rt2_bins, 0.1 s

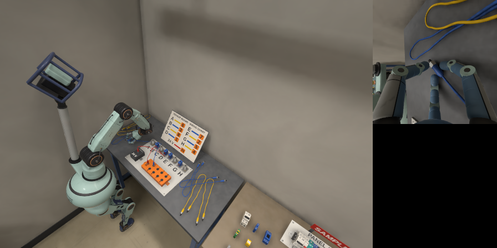R 337 159 13, -50 59 -64, 40 -49 -77, 26, tips 0 -22 147, 19 9 146, -18 10 146. Base. Camera -207 -948 1191, 60 48 -64, 67 -74 7

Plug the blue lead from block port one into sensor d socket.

0 127 128 128 128 128 128 205 128 128 128 128 128 128 127 128 128 128 128 128
